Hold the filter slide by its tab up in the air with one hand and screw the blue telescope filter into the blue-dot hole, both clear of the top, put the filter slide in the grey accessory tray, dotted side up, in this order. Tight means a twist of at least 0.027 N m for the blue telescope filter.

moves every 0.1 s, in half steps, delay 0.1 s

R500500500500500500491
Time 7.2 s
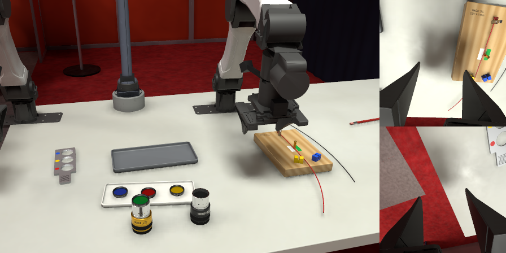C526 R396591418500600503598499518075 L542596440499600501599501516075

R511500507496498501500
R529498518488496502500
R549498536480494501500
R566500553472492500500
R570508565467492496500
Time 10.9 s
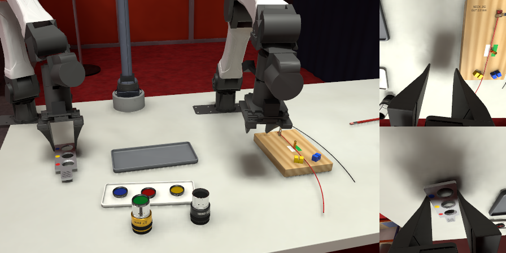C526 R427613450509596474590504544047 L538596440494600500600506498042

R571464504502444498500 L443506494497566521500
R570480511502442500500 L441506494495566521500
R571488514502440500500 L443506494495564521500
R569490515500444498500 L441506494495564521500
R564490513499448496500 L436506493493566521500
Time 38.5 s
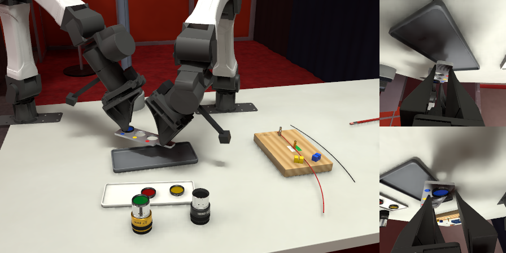C526 R464603458551586503492501600041 L484604445437575520456487411023

R505500505507380491500
R503502506509386493500
R501502504507410495500
R498502502506436497500
R498502500504464497500
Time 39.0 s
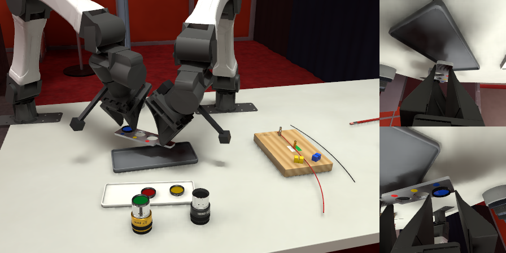C526 R465602459528582550413500549041 L484604445437575520456487411023

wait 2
R502502498
hold
R502506498
R502510502502500498486
hold
R499508504
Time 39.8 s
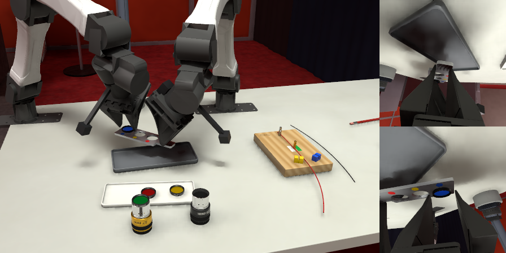C526 R465603459521581555406501535041 L484604445437575520456487411023

hold
hold
hold
R498504502502508502496
R498500498500548502500
R498498498499590506500
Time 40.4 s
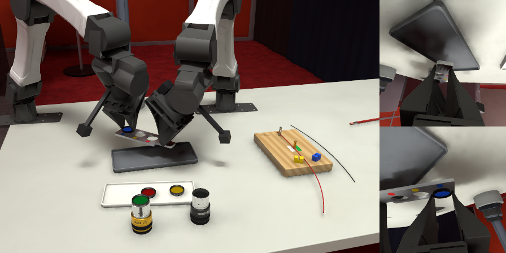C526 R465603459523580555407501536030 L484604445437575520456487411023

R494498499497614508500
R492498497497622508500
R490500497497624508500
R490502497497622508500
R488502500497622508500
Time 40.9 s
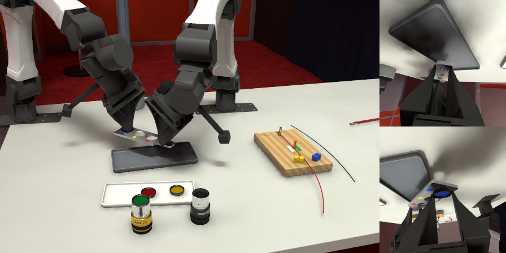C526 R465603458553583516471500596030 L484604446437575521456487411023

R488502500497622508500
R490504501499626508500
R492504503499624506500
R493504505499624506500
R495504507499624506500
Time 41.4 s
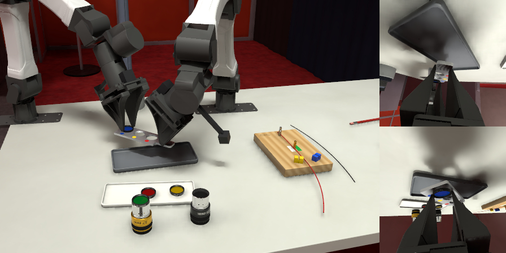C526 R464604457539586466562504579030 L484604446437575521456487411023

R495502509499626506500
R497502510499618506500
R500504512499596504500
R504504512500568502500
R503506510500536502500
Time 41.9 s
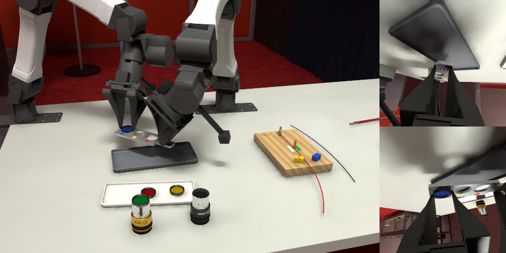C526 R462603458482585450598509480030 L484604445437575521456487411023

R505506509502516500500
R507506507
hold
R509506507504500499511
hold
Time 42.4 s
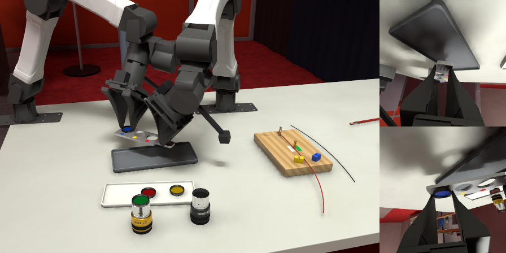C526 R462603458473584453593510464030 L484604446437575521456487411023

hold
hold
R505504505502492498500
R500502502504452497500
R496498499506408497500
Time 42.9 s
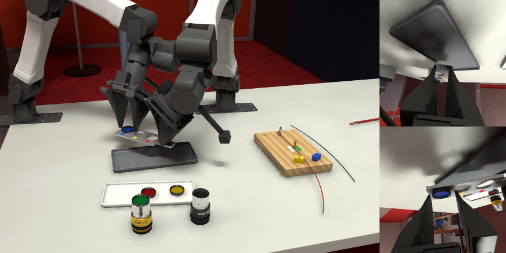C526 R462604458475584452594510469041 L484604445437575520456487411023

R496496499506380497500
R502498498504376497500
R505498493501376496500
R505498493501376494500
R508496497501374494500
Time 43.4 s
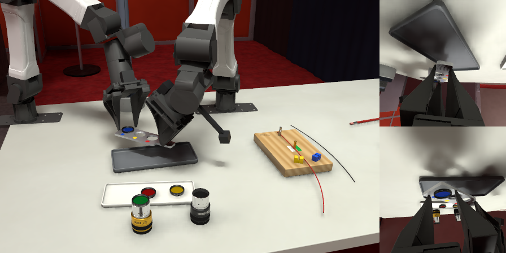C526 R463604458527586457577507563041 L484604445437575521456487411023

R508496501503374494500
R510494501503374492500
R510494501505378491500
R510494501505376491500
R508498503505378491500
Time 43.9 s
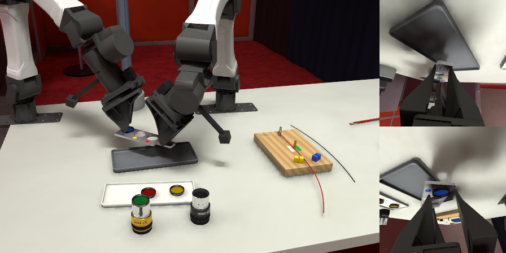C526 R464603458552585508481502598041 L484604445437575520456487411023

R505500505505380491500
R505502507507384493500
R503502506505406495500
R500502502504436497500
R498500500502466498500
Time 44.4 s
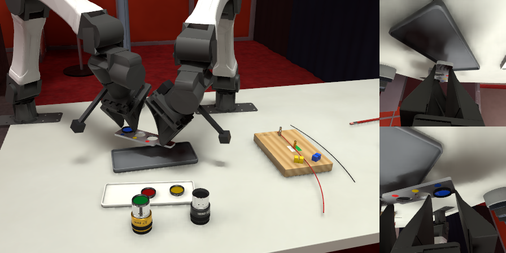C526 R465603459527581551410502544041 L484604445437575520456487411023

hold
hold
R500508500502500502500
R498512502504500501486
hold
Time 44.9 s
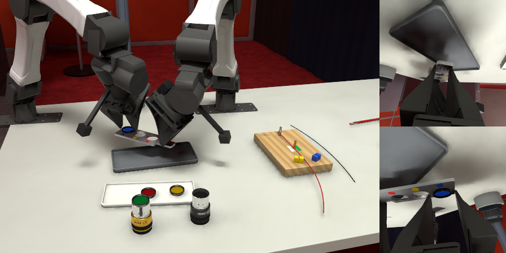C526 R465604460523581555406503535041 L484604445437575520456487411023

hold
hold
R498506500502508502500
R498504498500548502496
R497500496499590506500
R495500497499614508500
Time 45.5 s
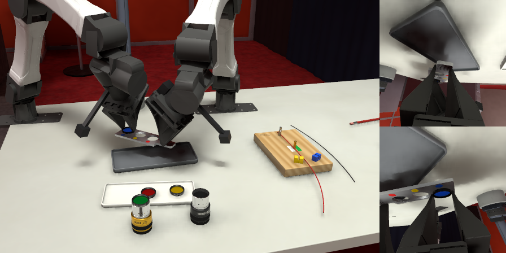C526 R466604459529580552411503546030 L484604445438575520456487411023

R493500495499622508500
R491502495497624508500
R492502497499622508500
R490502497499624508500
R490502499499626506500
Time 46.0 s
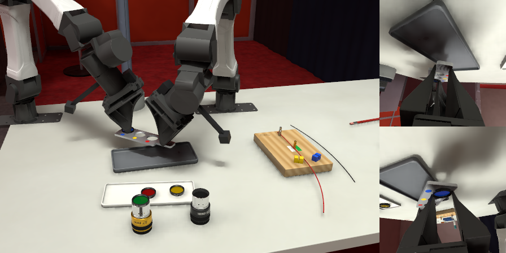C526 R465604458555583504491501600030 L484604445437575520456487411023

R492502501499624506500
R494502503499624506500
R495500505501624506500
R497502506499624504500
R497500508499624504500
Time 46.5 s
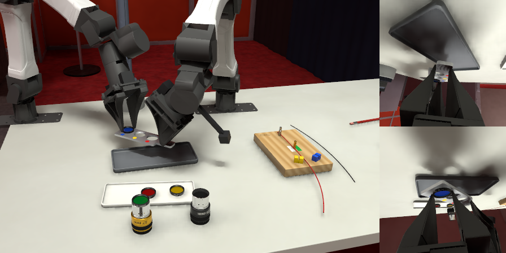C526 R464604457530585457577504563030 L484604445437575520456487411023

R499502508499620504500
R501502510501594504500
R503504510500566502500
R505504509500536500500
hold
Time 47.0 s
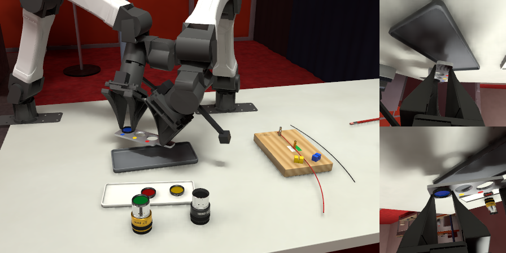C526 R462604458477584452595509470030 L484604445437575520456487411023

hold
hold
R509506507504500497511
hold
hold
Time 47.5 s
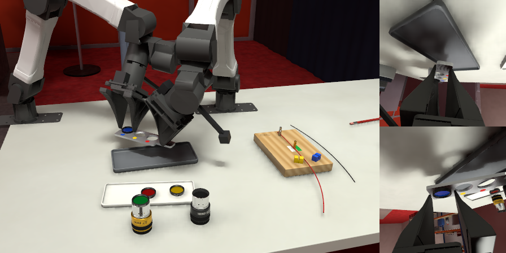C526 R462604458474584453593509464041 L484604445437575521456487411023

hold
R504504501502474498500
R502500498504428497500
R502498498504390499500
R504496497502376500500
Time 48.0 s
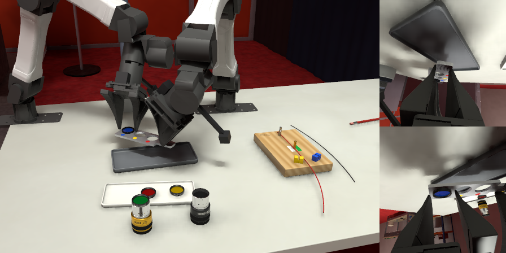C526 R462604458489585449599508493041 L484604445437575520456487411023

R505498495501374496500
R505498493501376496500
R506498497499374494500
R508496499499374494500
R508494501501376494500
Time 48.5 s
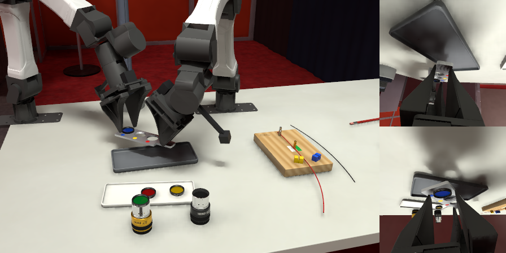C526 R463604457541585468553506584041 L484604445437575520456487411023

R512494498503376494500
R514494500503378494500
R512496502503378492500
R507498505505380493500
R503500508507380493500
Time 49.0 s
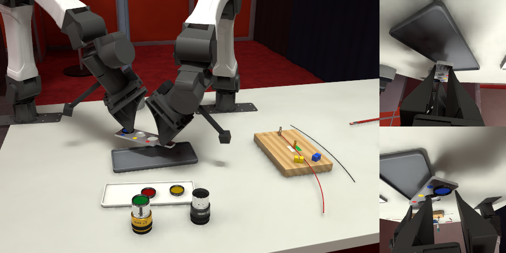C526 R466603458550583524452504588041 L484604445437575520456487411023

R503502506505394495500
R501504504503420495500
R500502502502450498500
R500502500502478500500
hold
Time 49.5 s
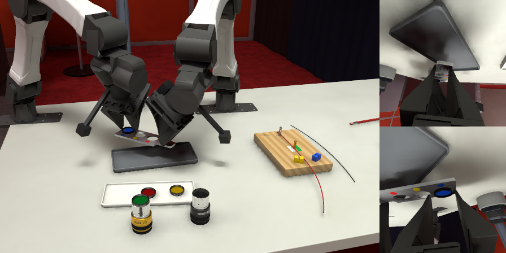C526 R466604459524581553407504536041 L484604445437575520456487411023

hold
hold
R498504498500500500486
hold
R498504498502500502500
R500504498
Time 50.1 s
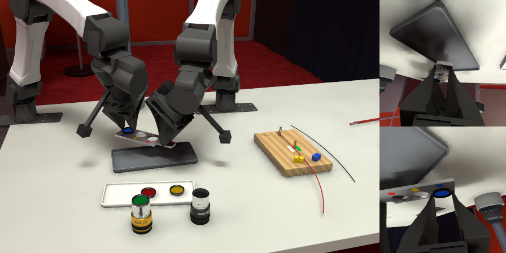C526 R466604459524581554406504535030 L484604445437575520456487411023

R501502496500508500500
R499502496500548502496
R497502496501590504500
R495502497499614506500
R494504497499622508500
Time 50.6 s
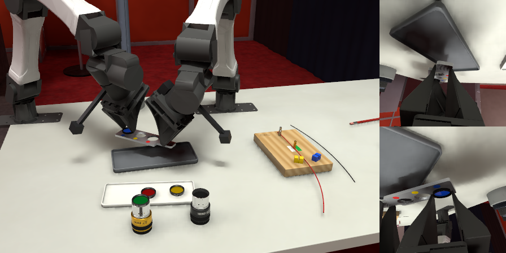C526 R466604459537581545420503560030 L484604445438575520456487411023

R490504497499624508500
R488502498499626508500
R488502500499624508500
R488504502501622508500
R490504503501624506500
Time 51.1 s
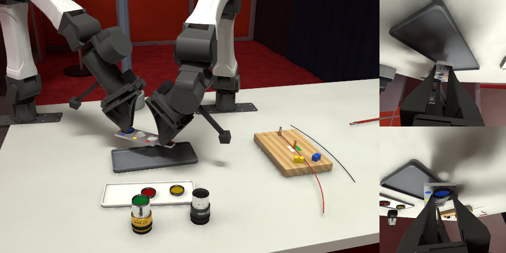C526 R465604458554584491513502599030 L484604445437575520456487411023

R492504503501626506500
R493504505501626506500
R493504507501622506500
R493504509501618504500
R495504511501606504500
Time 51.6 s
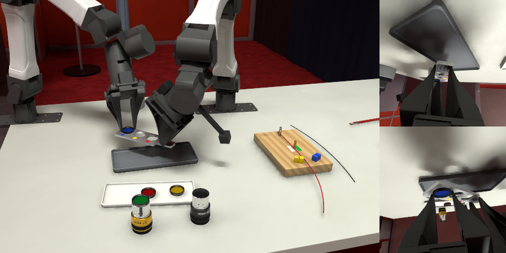C526 R463604457515585449593505536030 L484604445437575520456487411023

R497504508500568502500
R499506506500530502500
R501506506
hold
R501506506502502500500
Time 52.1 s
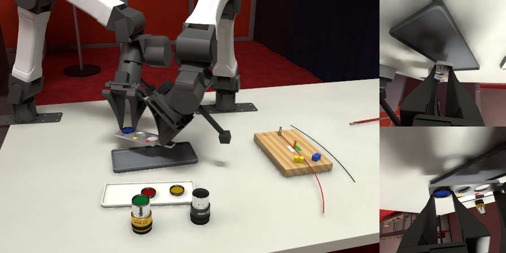C526 R462604458487584447599507487030 L484604445437575520456487411023

R501506506502510502500
R501506506502520502500
R501506506502526502500
R501504506502524502500
R503504508502520500500
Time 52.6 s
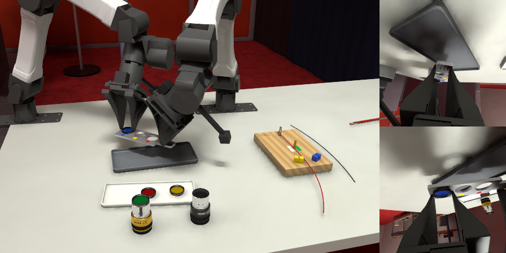C526 R462604458481584449597507476030 L484604445437575520456487411023

R505504509502516500500
hold
hold
R503504504502514498500
R503504504502522498500
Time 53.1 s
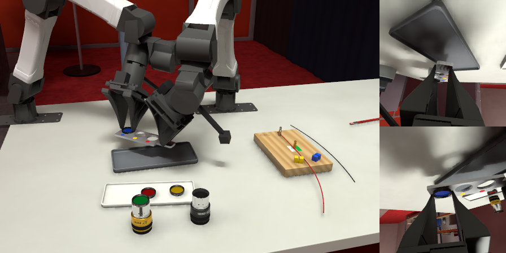C526 R462604459475584452594509467030 L484604445437575520455487411023

R503504506502518498500
hold
hold
R503504504502504500511
hold
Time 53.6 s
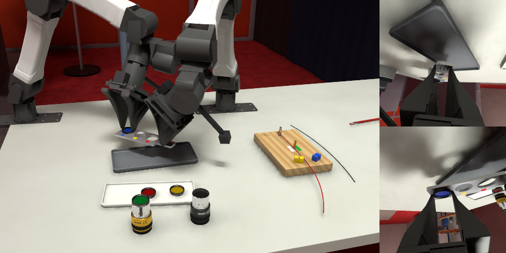C526 R462604459472584454591508459030 L484604445437575520455487411023

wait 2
R501502504
R499484504502504498500
R491466505501504496500
R465458513503506495500
R437460515502508498500 L496492499499498504500
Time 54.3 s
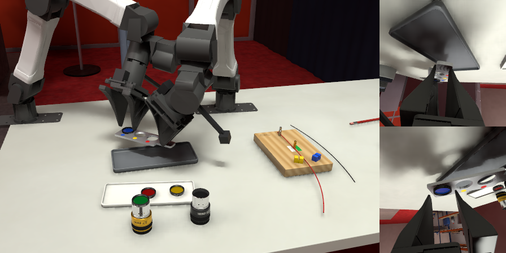C526 R461602459471584454590508457041 L484604445437575520455487411023

R427472512502510500500 L500492498498492502500
R434484507502510502500 L504492499500484500500
R448494505 L510492501502472500500
R463498507500506500500 L512492500502464502500
R479498507 L514494502503460504500
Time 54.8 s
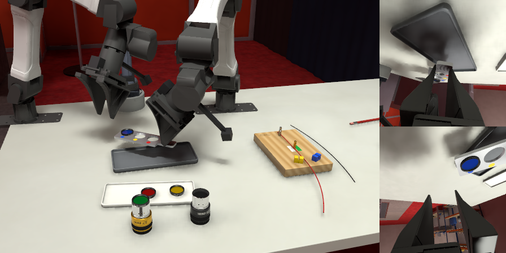C526 R447596461468585457587508452041 L485604445436576514465488407023

L512494500501460504500
L512498502501460504500
L510500503501460506500
L510504503503462508500
L508506501501468506500
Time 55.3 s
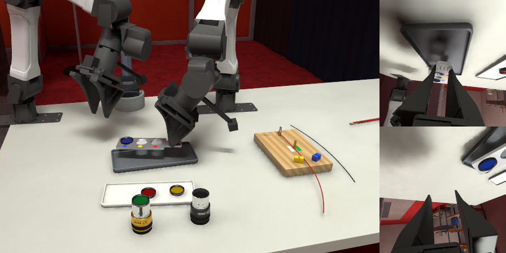C526 R445596462468584457587508451041 L488604446434575496495490401023

R498498500 L506508501499476504500
L506506499499482504500
L502502498
hold
hold
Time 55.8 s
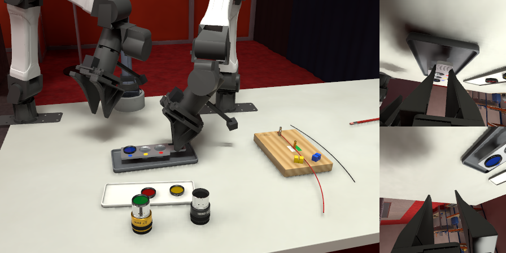C526 R445596462468584457587508451041 L491607448434573483517493402023

hold
L494494497494494503500
L488498500491490505500
L490508501491490505500
L490514501493492505500
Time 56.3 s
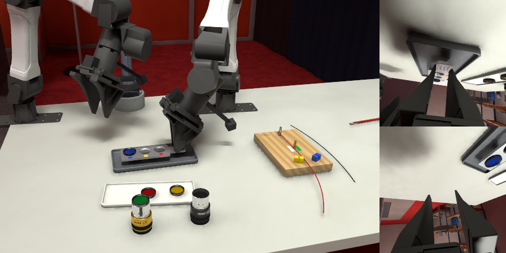C526 R445596462468584457587508451041 L490608448434572479522491403023

L494516499496496503500
L495510497
L495504495
hold
hold
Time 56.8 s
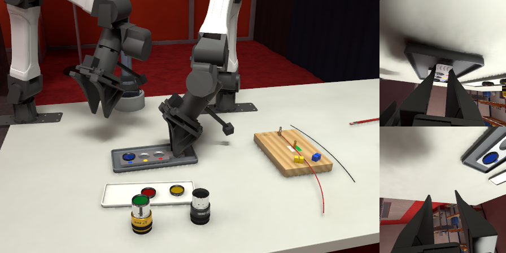C526 R445596462468584457587508451041 L489611448434571476525490404023

L498504500
hold
L496508501
L496510499
hold
L498510500
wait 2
L498510500500502500515
L498510500
hold
L498512502502500500500
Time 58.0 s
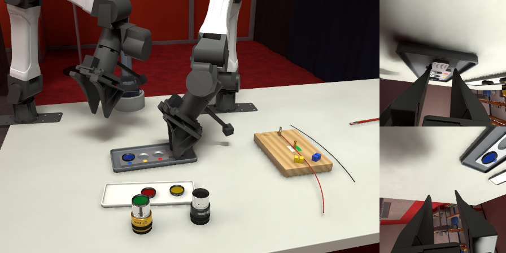C526 R445596462468584457587508451041 L489611448434571475525489404038

L498502502
L500486502
L500462502
L496436501
L494422499
L496426499
L498440502
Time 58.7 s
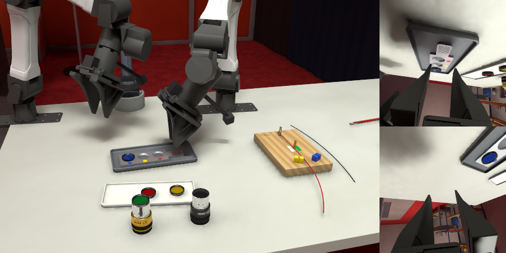C526 R445596462468584457587508451041 L489601448434571476524490403038

L502456502
L502472502
L498484502
hold
hold
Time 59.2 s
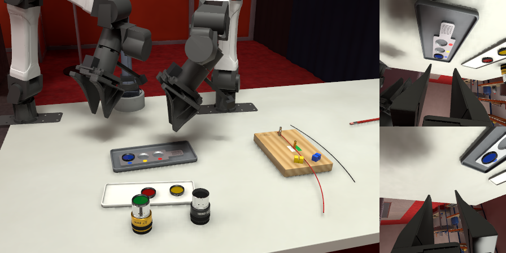C526 R445596462468584457587508451041 L489593449434571476524490403038

hold
hold
hold
hold
hold
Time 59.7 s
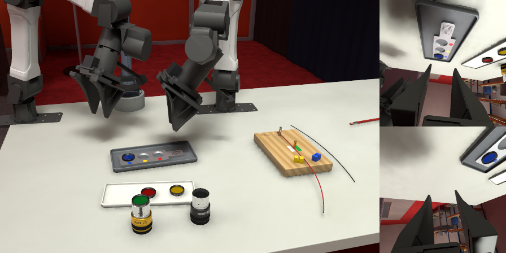C526 R445596462468584457587508451041 L489593449434571476524490403038

hold
hold
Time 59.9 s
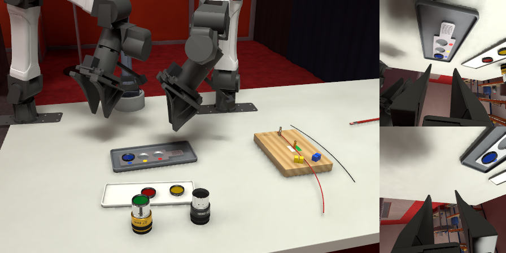C526 R445596462468584457587508451041 L489593449434571476524490403038

hold
hold
hold
hold
hold
hold
hold
hold
hold
hold
hold
hold
hold
hold
hold
hold
hold
hold
hold
hold
hold
hold
hold
hold
hold
hold
hold
hold
hold
hold
hold
hold
hold
hold
hold
hold
hold
hold
hold
R498498500
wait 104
done
